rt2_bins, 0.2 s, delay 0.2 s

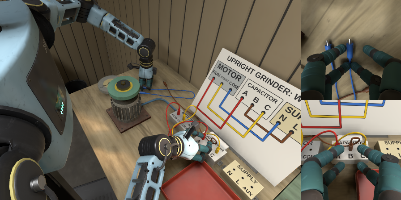R 479 -80 895, 80 15 -58, 22 -97 6, 22, tips 19 -19 131, 19 19 131, -19 20 131, -19 -20 131. L 419 345 816, -3 2 -100, 53 85 0, 28, tips 18 29 131, 19 -16 133, -19 -7 130, -19 7 130. Base. Camera 216 -342 1453, 22 66 -72, 95 -33 -2

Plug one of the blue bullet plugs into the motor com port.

0 128 128 128 128 128 128 204 128 128 128 128 128 128 128 128 128 128 128 128 128 128 128 128 128 128 221 129 115 128 128 128 128 128 128 128 128 128 128 128 128 128
